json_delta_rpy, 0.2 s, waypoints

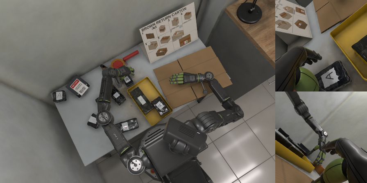R 372 -275 72, 45 70 -55, 13 56 82, 96, tips 16 -13 121, 21 106 124, 4 106 125, -13 107 122, -28 104 102. L 593 -8 57, -1 1 -100, -4 100 1, 91, tips 15 6 124, 21 -99 126, 4 -100 125, -12 -101 122, -28 -100 105. Base. Camera 52 121 1482, 27 -9 -96, -51 -86 -6

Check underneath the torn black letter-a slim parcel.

{"right": {"position": {"x": 0.5, "y": -0.4, "z": -0.8}, "rotation": {"roll": 0.1, "pitch": -0.2, "yaw": 0.0}, "thumb": {"thumb_x": 0.4, "thumb_y": -2.4, "thumb_z": -1.0}}, "left": {"position": {"x": -6.2, "y": 2.2, "z": -21.2}, "rotation": {"roll": 0.0, "pitch": 0.0, "yaw": 0.7}, "grip": 0.86, "thumb": {"thumb_x": 0.0, "thumb_y": -4.6, "thumb_z": -0.2}, "index": {"index_x": 0.0, "index_y": 1.0, "index_z": -1.0}, "middle": {"middle_x": 0.0, "middle_y": 5.0, "middle_z": 0.0}, "ring": {"ring_x": 0.0, "ring_y": 3.2, "ring_z": 0.0}, "little": {"little_x": 0.0, "little_y": 3.2, "little_z": 1.6}}, "base": {"forward": 0.0, "left": 0.1, "turn_left": 0.0}}
